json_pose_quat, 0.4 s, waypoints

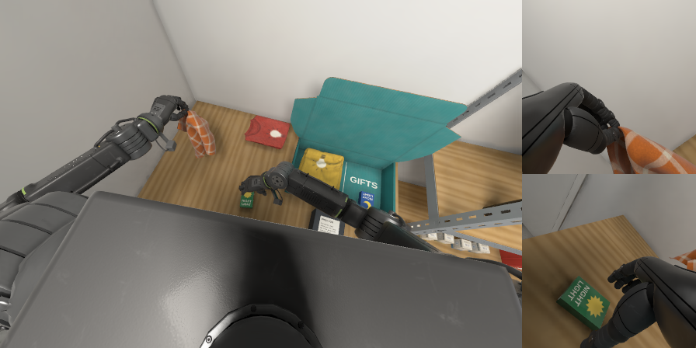R 318 80 895, 0 0 -100, -10 100 0, 77, tips 12 -6 104, 18 85 105, 3 84 105, -11 84 102, -23 84 88. L 474 331 1143, 61 -8 -79, -78 10 -62, 0, tips 13 -37 102, 18 -47 105, 3 -45 104, -11 -42 102, -23 -44 92. Base. Camera 111 13 1575, 40 7 -91, 18 -98 0
{"right": {"position": [0.318, 0.080, 0.895], "rotation": [0.001, 0.048, -0.999, 0.000], "gripper": 0.077, "thumb": [0.012, -0.006, 0.104], "index": [0.018, 0.085, 0.105], "middle": [0.003, 0.084, 0.105], "ring": [-0.011, 0.084, 0.102], "little": [-0.023, 0.084, 0.088]}, "left": {"position": [0.474, 0.331, 1.143], "rotation": [0.215, -0.622, 0.711, -0.247], "gripper": 0.000, "thumb": [0.013, -0.037, 0.102], "index": [0.018, -0.047, 0.105], "middle": [0.003, -0.045, 0.104], "ring": [-0.011, -0.042, 0.102], "little": [-0.023, -0.044, 0.092]}, "base": [0.000, 0.000, 0.000]}

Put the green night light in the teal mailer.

{"right": {"position": [0.314, 0.109, 0.860], "rotation": [0.001, 0.052, -0.999, -0.002], "ring": [-0.010, 0.085, 0.102]}, "left": {"position": [0.474, 0.330, 1.143], "thumb": [0.015, -0.051, 0.096], "index": [0.017, -0.038, 0.102], "middle": [0.004, -0.043, 0.103], "ring": [-0.011, -0.043, 0.102]}}
